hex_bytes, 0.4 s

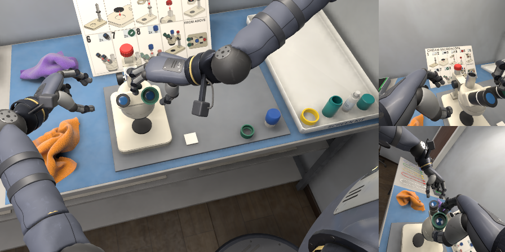R -76 599 444, -33 94 11, -89 -35 29, 49, tips 15 15 124, 24 79 125, 6 78 125, -10 41 59, -22 40 54. L -234 636 470, 57 75 34, 25 24 -94, 56, tips 15 -11 124, 24 -82 126, 6 -83 126, -10 -40 66, -21 -39 60. Base. Camera 1671, 2 86 52, 100 -2 0

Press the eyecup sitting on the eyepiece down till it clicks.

8137FD7E08008008007BB80080080080080080080080080080180B82880A7E581E800800800800800800691800800800800800800800800800800800800800800800800800800
